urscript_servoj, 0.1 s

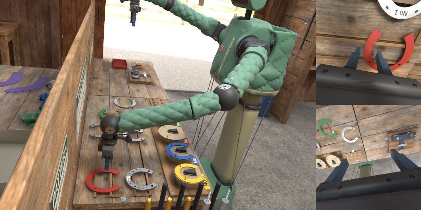R joints 111 51 -95 103 -75 98 -127, 755 -268 1370, 0 0 -100, 0 -100 0, 110. L joints 72 50 -90 55 -92 72 -3, 914 630 891, 0 0 -100, 14 99 0, 40. Torso joints 825. Base. Camera 976 1531 1664, -24 -86 -44, -97 19 15
servoj([1.9379, 0.8938, -1.6535, 1.8062, -1.3059, 1.7116, -2.2198]) # right
rq_move(0) # right
servoj([1.2577, 0.8772, -1.5629, 0.9620, -1.6024, 1.2561, -0.0508]) # left
rq_move(162) # left
set_torso([0.825])
set_base([0.000, 0.000, 0.0000])

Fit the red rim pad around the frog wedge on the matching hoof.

servoj([1.9384, 0.8939, -1.6532, 1.8070, -1.3057, 1.7119, -2.2192]) # right
servoj([1.2537, 0.8757, -1.5627, 0.9582, -1.6017, 1.2524, -0.0577]) # left
set_base([0.000, 0.000, 0.0005])
